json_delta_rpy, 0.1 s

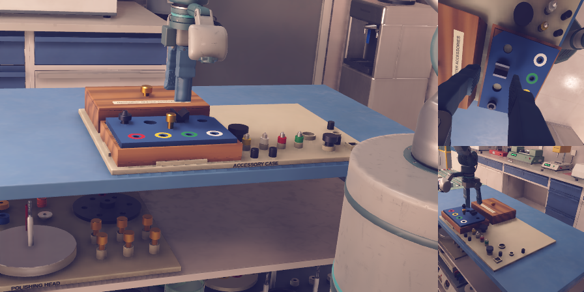R 355 457 118, 0 1 -100, -92 -39 0, 57. Base. Camera -906 343 455, 94 2 -33, 5 -100 8

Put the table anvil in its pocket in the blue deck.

{"arm": {"position": {"x": 6.1, "y": -19.1, "z": -4.7}}}
